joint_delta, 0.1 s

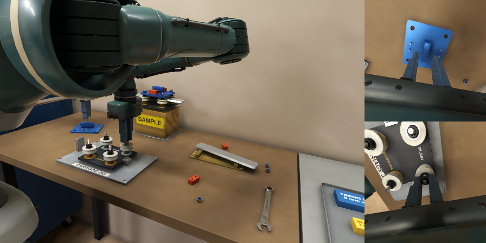R joints 92 26 -109 118 -97 74 3, 345 -59 76, 0 0 -100, 100 0 0, 15. L joints 88 47 -105 96 -93 74 -13, 477 239 62, 0 0 -100, 88 47 0, 26. Torso joints 413. Base. Camera -208 -482 365, 87 38 -32, 41 -91 6

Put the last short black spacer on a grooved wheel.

R497500498499497498500486
